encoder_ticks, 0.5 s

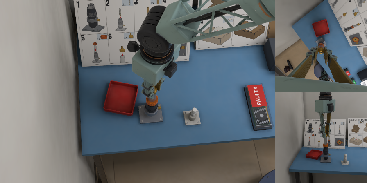R joints 30 36 104 0 40 -168, 682 -378 226, 0 0 -100, -67 -74 0, 26. Torso joints 148. Camera 792 142 1362, -5 -41 -91, -99 10 1
2390,2456,3232,2047,2504,138,26,148

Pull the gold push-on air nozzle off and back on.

2391,2454,3231,2048,2507,137,0,148
